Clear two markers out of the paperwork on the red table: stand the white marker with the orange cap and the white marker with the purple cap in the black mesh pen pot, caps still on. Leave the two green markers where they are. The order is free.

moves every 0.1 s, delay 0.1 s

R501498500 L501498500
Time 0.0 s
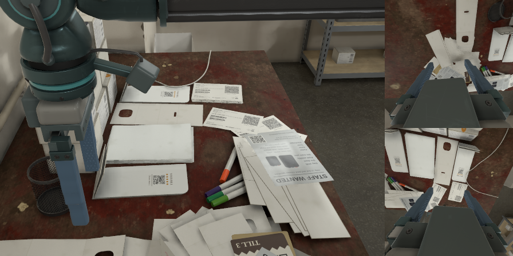C535 R489588497500600499494501600080e513525489 L470588338500600500493500600080e495525340

R501498500500500501500 L504498505501498500500
R501498500501500502500 L510498514503494499493
R501498499502500504500 L518498528505489497500
R501497499503500506500 L526497540507485496495
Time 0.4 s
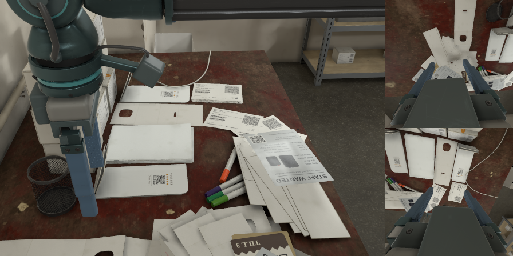C535 R489588497497600500494499600080e514525488 L473588343502600504485497599073e498525343

R501497500503500509500 L532496550508481494500
R501495501504500511500 L535495556509479493494
R501494501505500513500 L536494558510478492500
R500492500505500514500 L536493557510478492495
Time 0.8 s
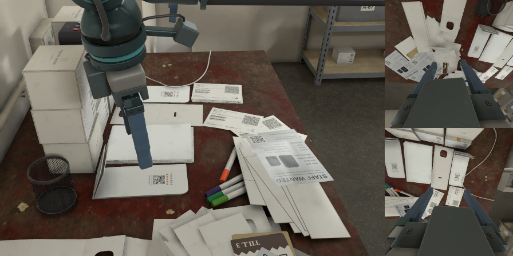C535 R489587497483598506494493600080e523525485 L487587366508598517457488589062e507525355

R501489499506500515500 L537492557509478491500
R501486500506500516500 L537490557509478490494
R501484500506500516500 L537489557509479490500
R500482500506500516500 L536488557509479490495
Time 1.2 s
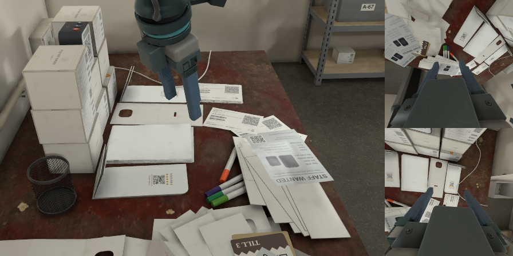C535 R489583497462591514497484599080e536525480 L502584389513594533430486570051e519525367

R500481500506500515500 L536487557509479489500
R500480500506500515500 L536486556509479488496
R501479500506500514500 L535487552508481487500
R501479499506500513500 L531487547507483488500
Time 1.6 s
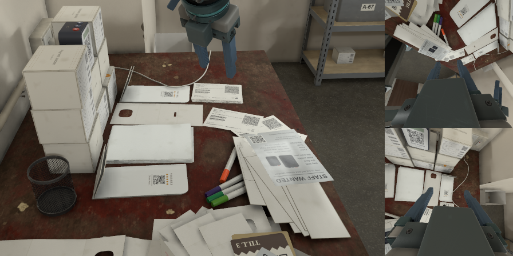C535 R489576498444580522502475597080e547525475 L516580412517587547411493545042e531525378

R501481499505500512500 L524489537506487491500
R500483500504500510500 L516491524504491494500
R501487500503500508500 L509494513503495496500
R501490500502500505500 L505496506502498498497
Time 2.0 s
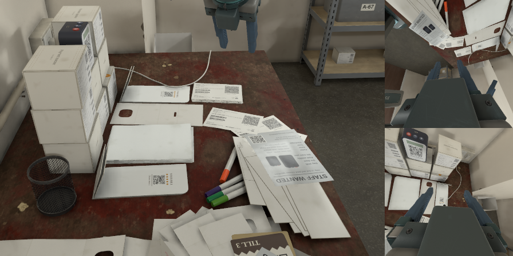C535 R488569498434570526506470595080e553525472 L523577424518582555405500532042e537525384

R501494499501500503500 L503498501501499500497
L502498499500500500497
hold
R501498500
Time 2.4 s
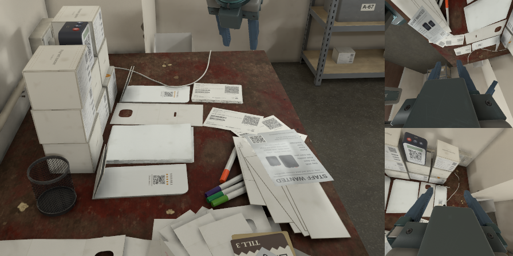C535 R488568498432568527507469595080e555525472 L524576424518581555405500531039e537525384

hold
hold
R502498499
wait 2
R502498499
R503498498
hold
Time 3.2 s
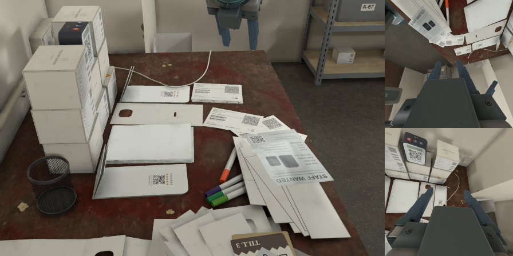C535 R489568498432568527507469595080e555525472 L524576424518581555405500531039e537525384

hold
R501498500
hold
R501499500 L501500500
R501502499e500504500 L501503500e500504501
R501507499e500509500 L501508500e500509500
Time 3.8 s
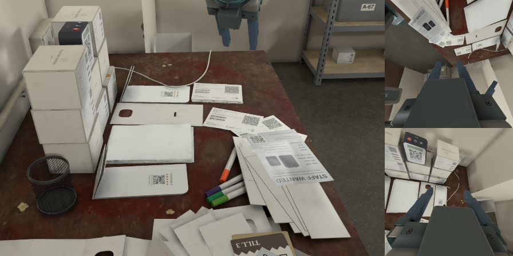C535 R489569497432568527507469595080e555526472 L524577425518581555405500531039e537526384

R501512499e500514500 L501513499e500514500
R502517500e500519500 L501517499e501519500
R502521500e500521501 L501521499e501521500
R501524499e499523501 L501525499e501523502
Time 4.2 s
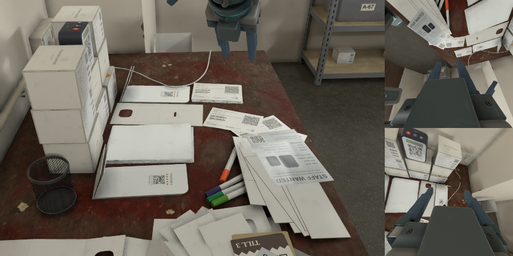C535 R489575497432568527507469595080e555531472 L524583425518581555405500531039e537531384

R501528499e497523501 L501528499e502523503
R501527499e497523501 L502527500e502523503
R501525500e499523501 L502527500e501523502
R501525500e499523501 L501527499e501523501
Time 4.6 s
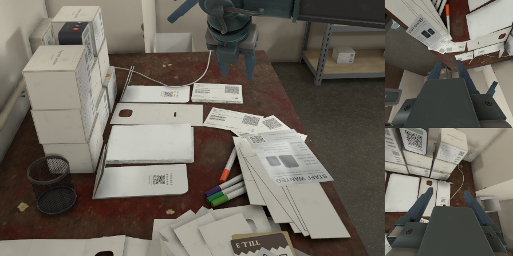C535 R489587497433569526506470595080e554543472 L524595425518582554405500531039e537543385

R501525499e500523501 L501526499e500523501
R501524499e500523500 L501525499e500523500
R502524499e500523500 L501525499e500523500
R502524500e500523501 L501525499e500523500
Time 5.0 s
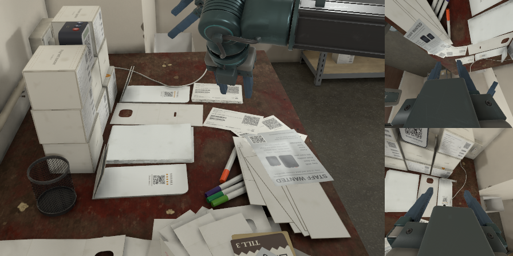C535 R489597497433569526506470595080e554553472 L524605424518582554405500531039e537553384

R501525500e500523501 L501526500e501523501
R501525499e499523501 L501526500e501523501
R501525499e499523500 L501526500e501523501
R501524499e500523500 L501526499e501523500
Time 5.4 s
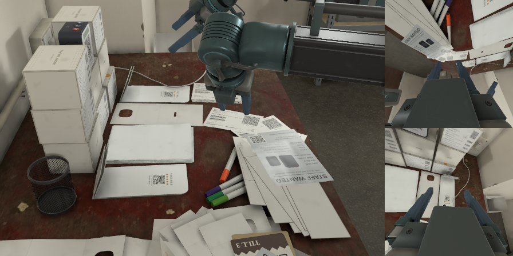C535 R489607497433569526506470595080e554563472 L524615425518582554405500531039e537563385

R501524500e500523500 L501526499e501523500
R501524500e500523500 L501525499e501523500
R501525500e499523501 L501526500e501523501
R501525499e499523501 L501526500e501523501
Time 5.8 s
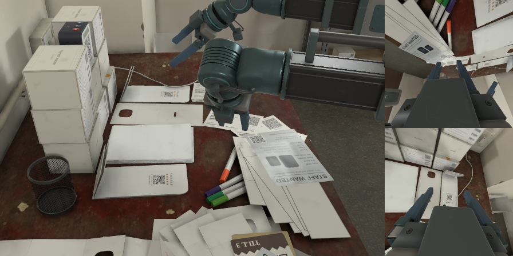C535 R489617497433569526506470595080e554573472 L524625425518582554405500531039e537573385

R501524499e500523500 L501525499e501523500
R501525499e500523500 L501526499e501523500
R501525499e499523501 L501526499e501523501
R501524500e500523500 L501526500e501523501
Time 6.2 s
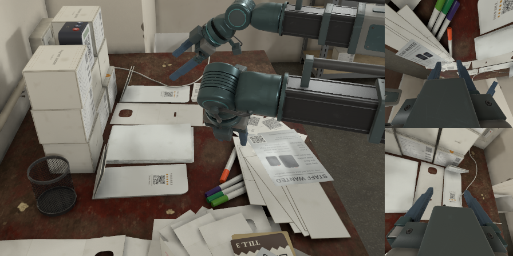C535 R489626497433569526506470595080e554581472 L524634424518582554405500531039e537581384

R501524500e500523500 L501525500e501523500
R501523500e501523500 L501524500e501523500
R501520499e502523499 L501521499e500523498
R501515499e503520499 L501517499e500520497
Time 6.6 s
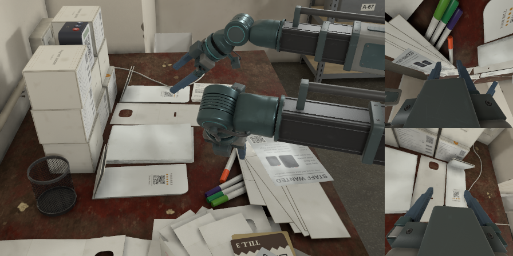C535 R489636497432569527506470595080e555593472 L524645425518582555405500531039e537593384

R501510499e502513500 L501511499e500513498
R501504500e501506500 L501504500e501506500
hold
hold
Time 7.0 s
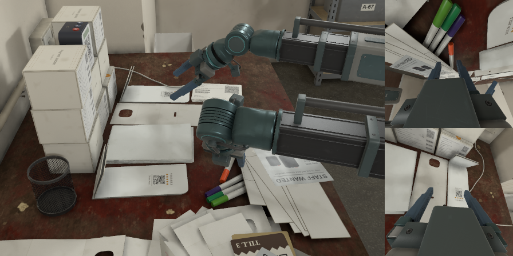C535 R489640497432568527507469595080e555597472 L524648425518581555405500531039e537597384

L499503500497500501485
L496507501494501503500
L495510501491502504500
L496511500489502504500
L498511500489501504500
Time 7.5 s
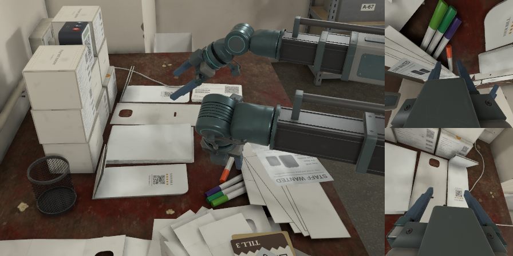C535 R489640497432568527507469595080e555597472 L522651425516587547406500533034e536597390

L500509500490501504500
L501508499490500503500
L501507499491500503500
L501505499492500503500
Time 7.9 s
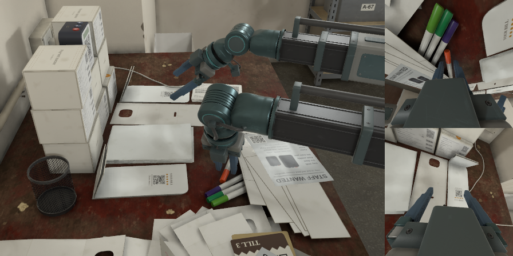C535 R489640497432568527507469595080e555597472 L522655425512593533406500534024e538597396

L501504499493500503500
L501503499494499503500
L501502500495499502476
hold
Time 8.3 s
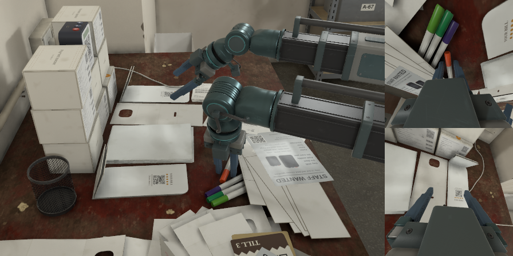C535 R489639497432568527507469595080e555596472 L522657425508597524406499533023e540596401

hold
L501502500500500500500
R499500500 L498500500500500500506
hold
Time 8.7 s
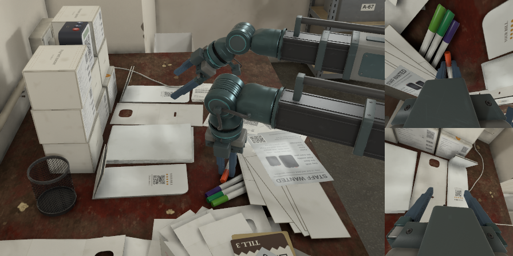C535 R489639497432568527507469595080e555596472 L522657425508597523406500533013e540596401

L498500500
hold
hold
hold
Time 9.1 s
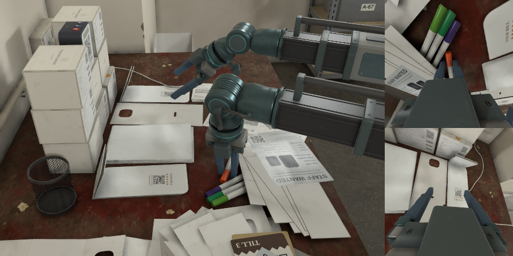C535 R489639497432568527507469595080e555596472 L523657424508597522406501533022e540596401

hold
L496500502500500500478
hold
hold
hold
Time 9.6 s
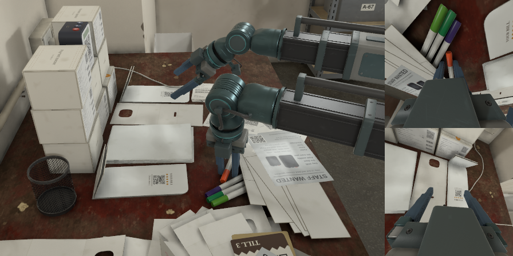C535 R489639497432568527507469595080e555596472 L523657424508597522406500533022e540596401

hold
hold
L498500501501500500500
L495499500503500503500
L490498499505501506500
